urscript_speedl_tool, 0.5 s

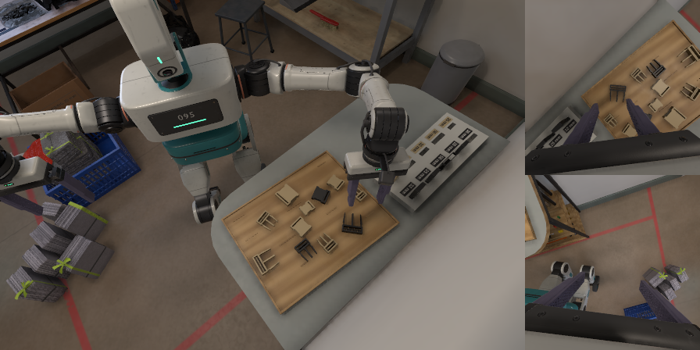R -589 601 289, 0 100 0, -97 0 -23, 128. L 198 690 302, 2 99 -17, -100 1 -5, 65. Base. Camera 833, -9 87 49, 99 11 0

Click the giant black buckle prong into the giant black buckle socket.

speedl(in_tool([0.000, 0.000, 0.000, 0.00, 0.00, 0.00]), a=5) # right
rq_move(0) # right
speedl(in_tool([0.021, 0.048, 0.109, -0.05, -0.34, 0.22]), a=5) # left
rq_move(126) # left
set_base([0.000, 0.000, 0.000])
